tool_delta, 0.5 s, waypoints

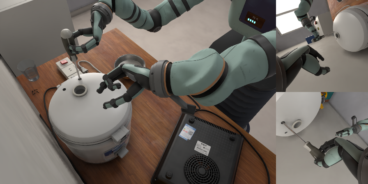R -180 386 446, -87 8 -48, 49 5 -87, 23, tips 12 20 104, 20 57 105, 5 56 105. L -65 351 248, -81 47 -36, 41 0 -91, 15, tips 13 -20 104, 13 -59 105, 5 -37 62. Camera 778, 1 80 59, 100 -1 0

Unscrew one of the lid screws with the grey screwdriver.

R502498501473499498485t504516496i499492497m499492496 L500500501500500500499t500500500i500500500m500500500
